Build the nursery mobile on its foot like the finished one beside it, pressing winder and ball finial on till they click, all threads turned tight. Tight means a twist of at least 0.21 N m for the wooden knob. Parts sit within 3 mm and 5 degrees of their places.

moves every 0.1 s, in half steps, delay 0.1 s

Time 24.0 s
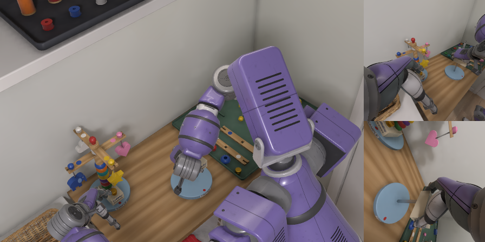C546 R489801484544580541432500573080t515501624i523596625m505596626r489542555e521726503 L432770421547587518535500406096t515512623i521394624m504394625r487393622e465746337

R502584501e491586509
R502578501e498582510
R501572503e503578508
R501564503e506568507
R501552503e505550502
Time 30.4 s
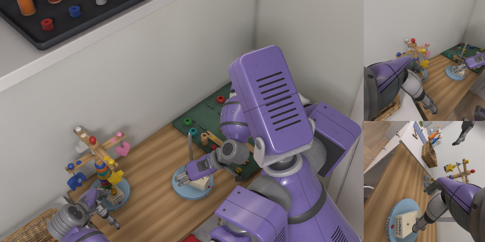C546 R492809475478589540407494463094t514492624i524601625m506602625r490540566e544733528 L432770421547587518535500406096t515512623i521394624m504394625r487393622e465745336

R510482498492462499500e562470523
R510482498492462499500e558466517
R509484500490464498500
R512486499491464496500
R512484499493462497500
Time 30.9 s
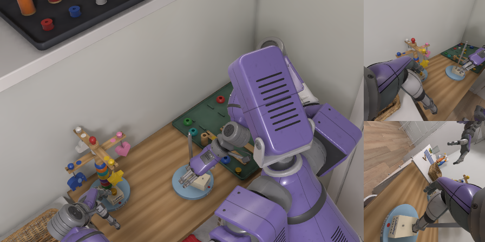C546 R494804474469592524425492435094t514492624i524601625m506602625r490540566e559725534 L432770421547587518535500406096t515512623i521394624m504394625r487393622e465746337

R512486499493464497500
R513488499494462495500
R516490498494462495500
R516492498494466495500
R513494499495476496500
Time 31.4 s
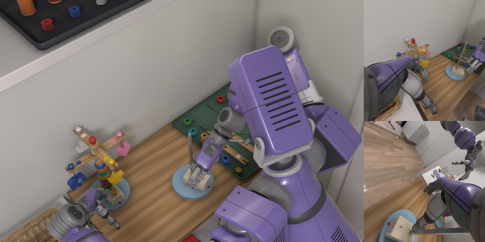C546 R497801473466594508451489414094t514492624i524601625m506602625r490540566e566713532 L432770421547587518535500406096t515512623i521394624m504394625r487393622e465745336

R511496500497482497500
R507498499497484497500e492482488
R509498500497480497500e497494497
R520500500496474494500e502502501
R528502502497466492500e503506503
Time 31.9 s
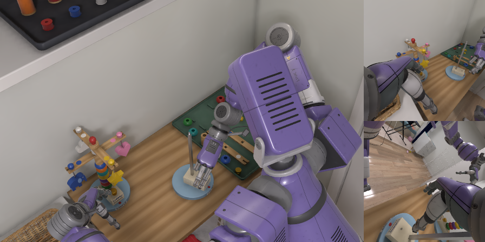C546 R500800472467595500465488407094t514492624i524601625m506602625r490540566e565706528 L432770421547587518535500406096t515512623i521394624m504394625r487393622e465745336

R533506504497464492500e505514509
R540508505496462494500e509522515
R546514510496462494500e514534522
R551520518497462492500e519542526
R558530532497464492500e527548527
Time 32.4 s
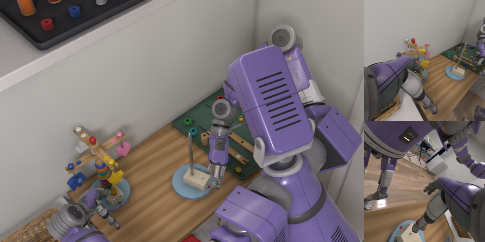C546 R510802473475596487497486401094t514492624i524601625m506602625r490540566e568711531 L432770421547587518535500406096t515512623i521394624m504394625r487393622e465745336

R564536548497466492500e543560532
R565542564499472493500e560568533
R561542573500478496500e566574529
R552542574502486496500e565566522
R540534566501492498500e558554513 Le500500500
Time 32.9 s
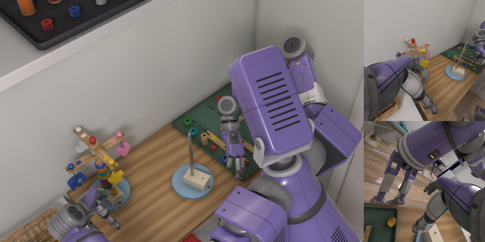C546 R528812488486597479524483404094t514492624i524601625m506602625r490540566e581727539 L432770421547587518535500406096t515512623i521394624m504394625r487393622e465746336

R531530553501496498500e543546506
R521520540e534530502
R515514526e522524501
R509508515e515516500
R503502508e509512500
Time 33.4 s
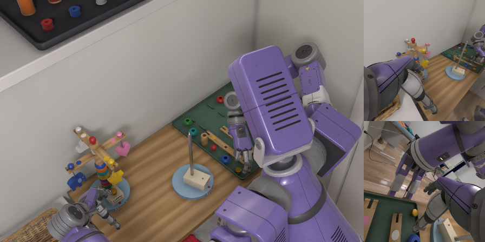C546 R535818499488597479527483405094t514492624i524601625m506602625r490540566e592738540 L432770421547587518535500406096t515512623i521394624m504394625r487393622e465745336

Re504510500
hold
Re504512500
R500500500
hold
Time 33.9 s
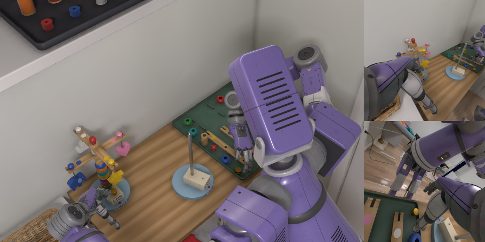C546 R535819500488597480527484405094t514492624i524601625m506602625r490540566e594741540 L432770421547587518535500406096t515512623i521394624m504394625r487393622e465745336

hold
R498504499t501501500i500499500m500499500
R496522494500498500500t501508500i500493500m500493500
R494542489t500513500i500487500m500488500e483526503
R494550489t500513500i500487500m500487500e481534503
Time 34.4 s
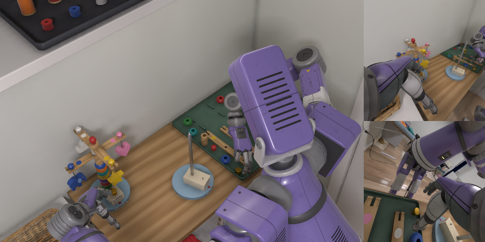C546 R535820500488597480527484405090t515494624i524599625m506600625r490540566e593742541 L432770421547587518535500406096t515512623i521394624m504394625r487393622e465745336

R496548494t500513500i500487500m500488500
R498534499500500500500t500514500i500487500m500488500
R500522500t500506500i500494500m500488500
R500508500t500504500i500495500m500495500
R500504500t500503500i500500501m500496500
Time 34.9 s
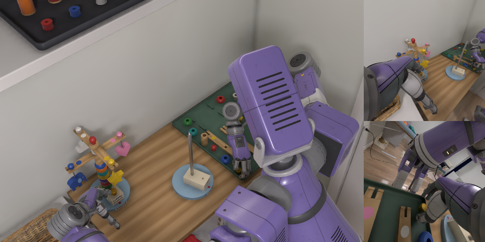C546 R534831498488597479527483405049t515514624i524579625m506578625r490540566e589748541 L432770421547587518535500406096t515512623i521394624m504394625r487393622e465745336

R500504500i500500501
Rt500502500i500498500
Rt500504499i499496499m500498499r500500498
Rr500500497
R499500502t500503500m500499500
R499482502i500496500r500500498
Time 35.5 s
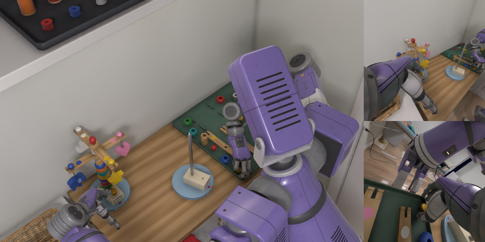C546 R534831498488597479527483405043t515519624i524580625m506575625r490540565e589748541 L432770421547587518535500406096t515512623i521394624m504394625r487393622e465745336

R499464502
R500454500t500497501m500501501r500500503
R500458500
R500468500t500498500
R500482500
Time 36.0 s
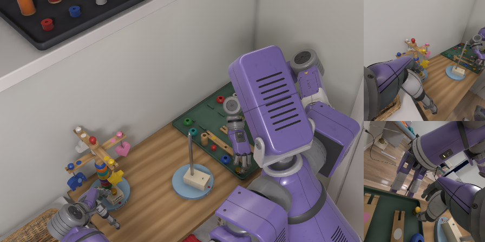C546 R534822498488597480527483405042t515518625i524576625m506575625r490540565e592745541 L432770421547587518535500406096t515512623i521394624m504394625r487393622e465745336

R500492500
R500496500
hold
hold
hold
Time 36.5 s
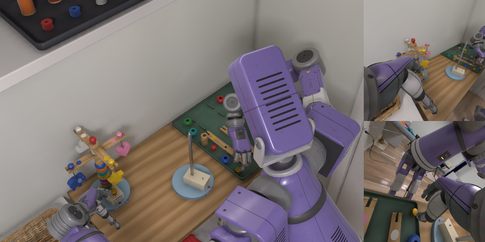C546 R534820498488597480527483405042t515518624i524576625m506576626r490540566e593744541 L432770421547587518535500406096t515512623i521394624m504394625r487393622e465745336

Rt500499501i500502501m500499499
Rt500493502i499509502m499490495
Rt500482501i496516501m499477480
Rt500478500i495523499m500471461
Rt500478497i494520497m501480457
Rt500486497i495513497m501492475
Rm501499489
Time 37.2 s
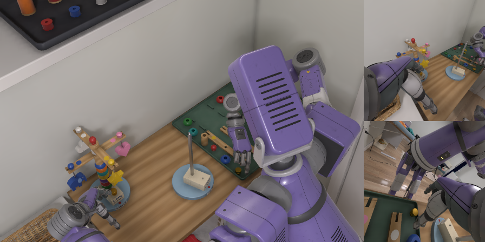C546 R534820498488597479527483405059t515498626i519598626m505547595r490540566e593744541 L432770421547587518535500406096t515512623i521394624m504394625r487393622e465745336

Rm500500496
hold
R502500501500496504500t500510501i500495501m500500498
R506502505502490514500t500515502i500489502
R511502509501484522500t500515501i500487501
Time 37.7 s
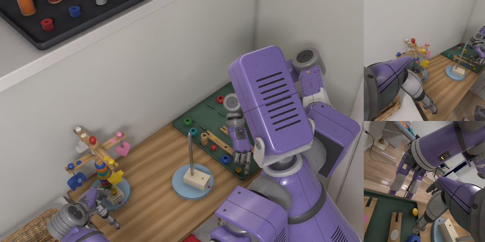C546 R534820498487597479528484406068t515490624i515604624m506544575r490540566e593744541 L432770421547587518535500406096t515512623i521394624m504394625r487393622e465745336

R515502511502480525500t500512500i500487500
R515502511502478525500t500510500i500488500
R512502512499478526500t500512500i500488500
R511502514497480525500t500512500i500487500
R512502512498480523500t500499500i500499500
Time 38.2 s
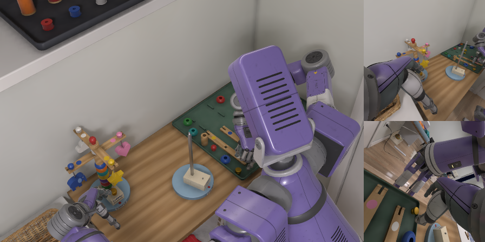C546 R537820501470593477547493412037t515511625i515583625m506544574r490540566e601746539 L432770421547587518535500406096t515512623i521394624m504394625r487393622e465745336

R511502509498484519500t500506499i500493499m500500499r500500499
R506502505499488513500t500499500i500498500m499500500r499500500
R503500503499494506500t500503500i500495500m500500501r499500500
R501500503499498502500t500502500m500500501r500500501
Rt501513498i501488498m500500498r501500498
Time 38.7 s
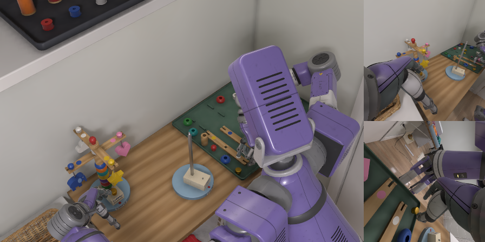C546 R538820503460587471558500419027t515517625i515575625m506544574r489540566e606747538 L432770421547587518535500406096t515512623i521394624m504394625r487393622e465745336

Rt500502500i500499500m500500499r501500500
Rt500505499i500495499
Rt499496501i499505501m500500501r500500501
Rm500500501
R493506497
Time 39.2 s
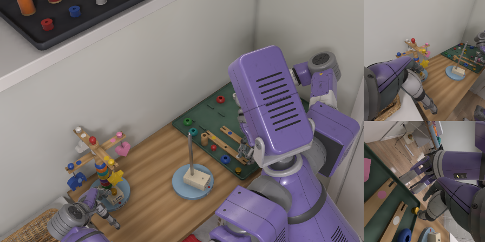C546 R538820503460587471559500419017t515524624i516569625m506543573r490540566e606747538 L432770421547587518535500406096t515512623i521394624m504394625r487393622e465745336

R481516489t500499500e473496507
R473526481
R471534481
R480536487
R490534493
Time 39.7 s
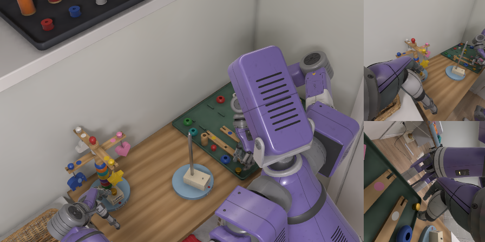C546 R534824500460587471559500419022t515521624i515573625m506543574r490540566e599747540 L432770421547587518535500406096t515512623i521394624m504394625r487393622e465745336

R498526499501500503500
R500516500
R500508500
R500504500
R500502500
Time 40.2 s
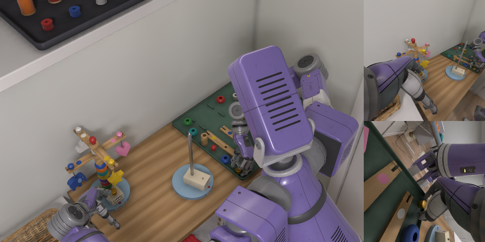C546 R532831499459586471559500419022t515521624i515573625m506543574r490540566e596750540 L432770421547587518535500406096t515512623i521394624m504394625r487393622e465745336

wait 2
Rt500503500i500497500
Rt500506500i500495500
hold
Rt500505500i500495500
Rt500504500i500495500
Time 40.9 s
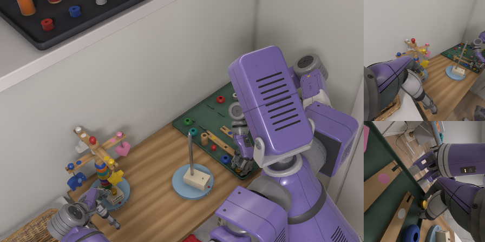C546 R532832499459586471559500419015t515526624i515569625m506543574r490540566e596750540 L432770421547587518535500406096t515512623i521394624m504394625r487393622e465745336

Rt500504500i500495500
Rt500504500i500495500
Rt500503499i500496499
Rt501511496i501488496m500500498r500500498
Rt502519493i503481493m500500497r500500497
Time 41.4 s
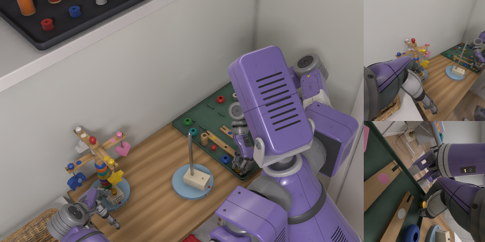C546 R532831499459586471559500419010t515529625i515565626m506543574r490540566e596750540 L432770421547587518535500406096t515512623i521394624m504394625r487393622e465745336

R500496500t502521493i503480493m500500497
R499474497t502521493m500500497r500500497
R499452488500502500500m500500497r500500497
R494448454500506500500m500500497
R488454420498512499500m500500497r500500497
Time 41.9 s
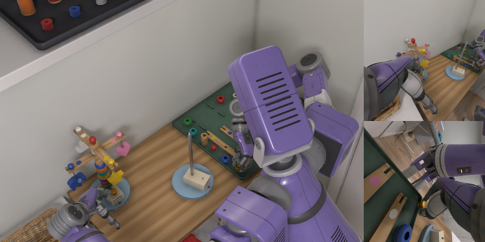C546 R532825497459587472558501418008t515531624i515563625m506544569r490540561e598748540 L432770421547587518535500406096t515512623i521394624m504394625r487393622e465745336

R477464400498516499500e474484504
R466474399500520500500m500500497r500501497e454486506
R452484402500528500500e428484505
R438492409500532500500m500500497
R426500421499536502500r499501499
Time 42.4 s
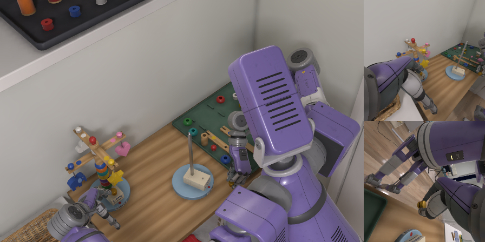C546 R523818472455587480541500409007t515531624i515563625m506544565r490541557e589744541 L432770421547587517535500406096t515512623i521394624m504394625r487393622e465745336

R419508435499538502500e387474484
R419514451497536501500m500501499r500501499e391478475
R425516462497532501500e407490474
R426520469499530502500e433534479
R417522469499534502500e456582487
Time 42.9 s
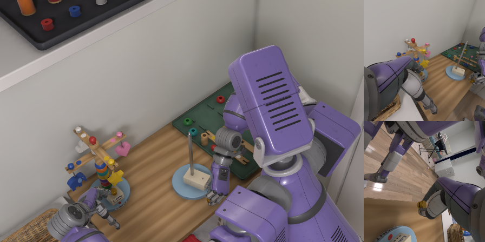C546 R504820460451587493514500401008t515531624i515563625m506545563r490542556e560739537 L432770421547587517535500406096t515512623i521394624m504394625r487393622e465745336

R413524474499536502500e468604483
R422526478499532502500e477606479
R443528485501524503500e490596478
R467538492501516503500e504586482
R486536498e510566487
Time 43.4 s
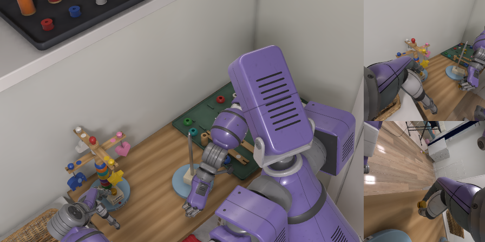C546 R486826453451587506488500401008t515531624i515563625m506545563r490543556e551761532 L432770421547587518535500406096t515512623i521394624m504394625r487393622e465745336

R495528502e512544492
R499518502e511530496
Re509520495
R500504500
hold
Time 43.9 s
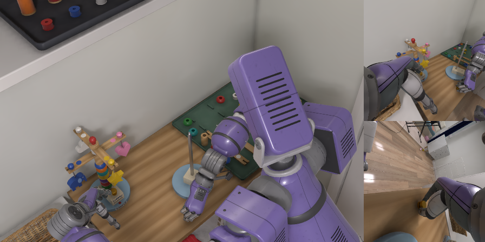C546 R484832453450586508485500401008t515531624i515563625m506545563r490543556e554772530 L432770421547587518535500406096t515512623i521394624m504394625r487393622e465745336

hold
hold
Rt501516495i503484495
Rt500506498i501494498
Rt500499500i500501500
Rt500499500
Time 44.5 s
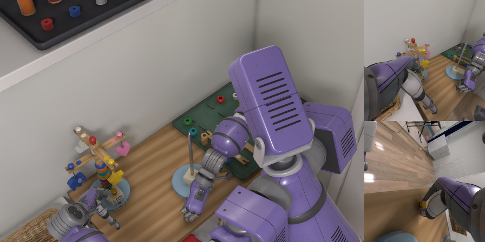C546 R484833453450586508485500401009t515530624i515563625m506545563r490543556e554773530 L432770421547587518535500406096t515512623i521394624m504394625r487393622e465745336

Rt501499500i500502500
Rt500498500i500502500
Rt500495500i500505500m500500501r500500501
Rt500495500i500505500m500499505r500499505
Rm500498507
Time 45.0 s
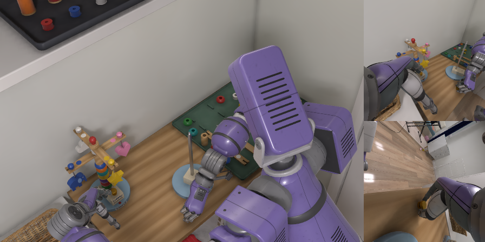C546 R484833453450586508485500401014t515527624i515567625m506545563r490543556e554773530 L432770421547587518535500406096t515512623i521394624m504394625r487393622e465745336

Rm500499507r500499505
R500498500m500500506r500499505
R500488500m500500502
R500476500501502498500m500500502r500499503
R500472500m500500502
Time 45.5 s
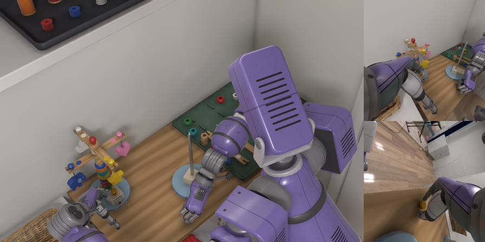C546 R484832453450586508485500401019t515523624i515571625m507543572r490541564e554772530 L432770421547587518535500406096t515512623i521394624m504394625r487393622e465745336

R500474500
R500480500498502499500
R500488500
R500494500
hold
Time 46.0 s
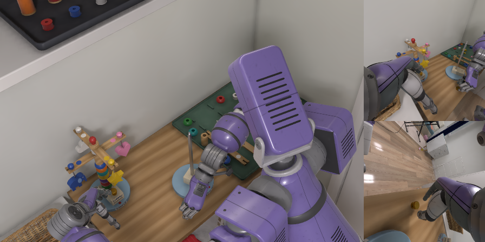C546 R484826453451587508483500401019t515523624i515571625m507543574r490540566e554770531 L432770421547587518535500406096t515512623i521394624m504394625r487393622e465745336

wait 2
Rt500499501i500501501
Rt500492502i501509502m499501510
Rt500481502i503520502m498510530
Rt500472499i507528499m498536546
Rt500473497i506522497m500558538
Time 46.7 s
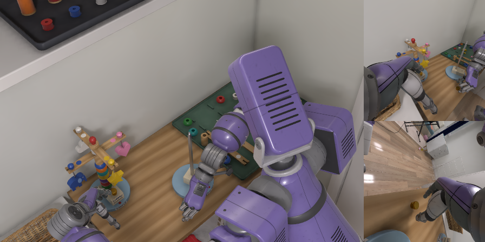C546 R484826453451587508483500401041t515510626i517587628m505547596r490540566e554770531 L432770421547587518535500406096t515512623i521394624m504394625r487393622e465745336

Ri505514497m502546519
Rm502527503
Rm501512500
hold
hold
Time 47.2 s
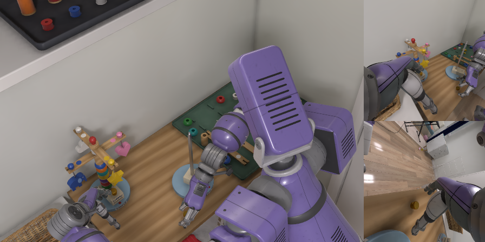C546 R484826453451587508483500401096t515488623i523606624m506604625r490540566e554770531 L432770421547587518535500406096t515512623i521394624m504394625r487393622e465745336

hold
R501496503499510493500t500504501i500493501m500495500
R503490503498522486500t500510501i500487501m500489500
R503488503496530480500t500514501i500486501m500488500e502528490
R503488503494530480500t500513500i500489500m500488500e506538487
R503490503493530481500t500512500i500489500m500488500e506538487
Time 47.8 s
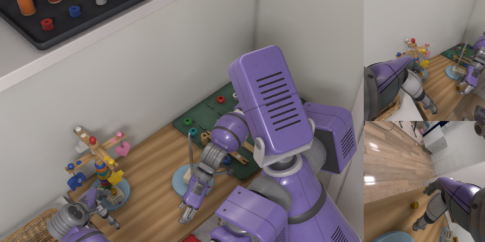C546 R484824454460591512470500404082t515498624i523593626m506596625r490540566e554772530 L432770421547587518535500406096t515512623i521394624m504394625r487393622e465745336

R502490505493530481500t500513500i500489500m500488500e504536486
R500490504490530483500t500514500i500489500m500488500e506540483
R499488502490530483500t500512500i500489500m500488500e509558469
R497490501489530484500t500508500i500495500m500495500e515584452
R497492501489530484500t500502500i500495500m500495500e517598433
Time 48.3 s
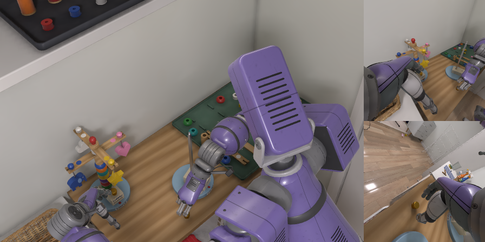C546 R486822455478597513448500415048t515516624i523578626m506579626r490540566e556784525 L432770421547587518535500406096t515512623i521394624m504394625r487393622e465745336

R495494502489530486500t500502500m500497500e513598418
R491492500487530485500t501503499i500496499m500496499e507586411
R490494498489528486500t500501500i501500500m500498500e501570410
R487496494490524489500e494552416
R487498494493518492500i500501500e493534438
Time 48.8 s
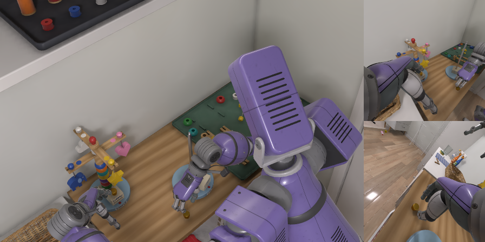C546 R485820455496600504425500434033t515522624i523570625m506571625r490540566e558807504 L432770421547587518535500406096t515512623i521394624m504394625r487393622e465745336

R489500495495510496500e494518464
R495498498498506499500t500501500e497508483
R496500498
hold
hold
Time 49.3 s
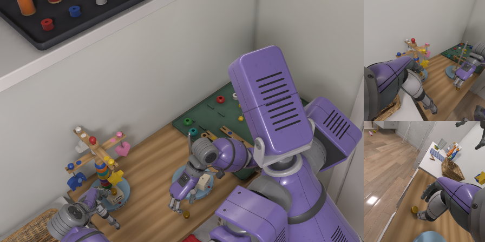C546 R483820454500600500419500442034t515522624i523571625m506571626r490540566e557812495 L432770421547587518535500406096t515512623i521394624m504394625r487393622e465745336

hold
R503518499
R504538500
R504550500
R504552500
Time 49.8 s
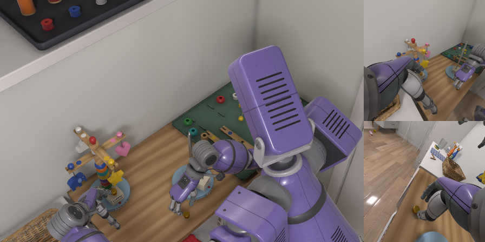C546 R483822454500600500419500441034t515522624i523571625m506571626r490540566e559813494 L432770421547587518535500406096t515512623i521394624m504394625r487393622e465745336

R503546499
R501536498
R501524498
R500516500
Rm500501500
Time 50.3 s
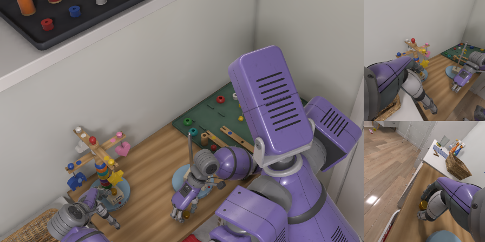C546 R483833453500600500419500441034t515522624i523571625m506571625r490540566e565815493 L432770421547587518535500406096t515512623i521394624m504394625r487393622e465745336

hold
R501512503
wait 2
R500506500
R498500499
R499496497
R499494497m501501500
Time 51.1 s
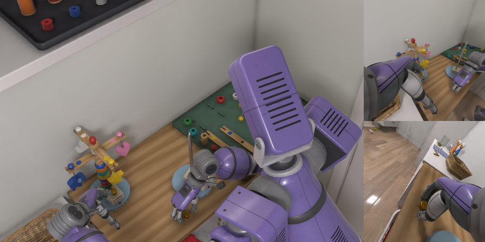C546 R483833453500600500419500441034t515522624i523571625m506571625r490540566e564815493 L432770421547587518535500406096t515512623i521394624m504394625r487393622e465745336

R498494499
hold
Rm499500500
hold
Rt500502500i500498500m500497500
Rt500505500i500496500m500495500
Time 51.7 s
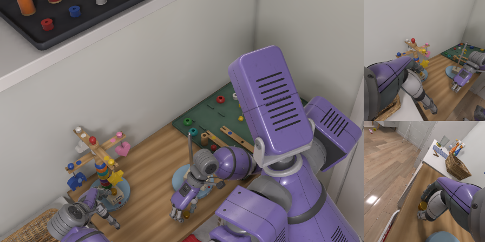C546 R483832453500600500419500441034t515522624i523571625m506572625r490540566e564815492 L432770421547587518535500406096t515512623i521394624m504394625r487393622e465745336

hold
Rt500504500i500496500m500495500
Rt500504500i500496500m500495500
Rt500504500i500496500m500495500
Rt500504500i500496500m500495500
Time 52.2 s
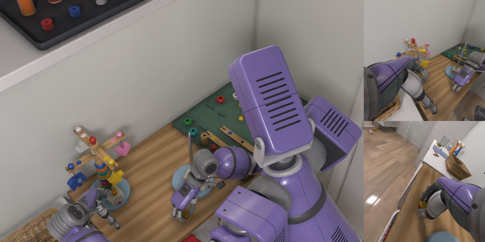C546 R483832453500600500419500441022t515528624i523566625m506565625r490540566e564815492 L432770421547587518535500406096t515512623i521394624m504394625r487393622e465745336

Rt500499500i500496500m500499500
Ri500495500m500501500
Rt500507499i500499500m500497499
Rt501516496i499497499m500493498r500501498
Ri499497498r500500497
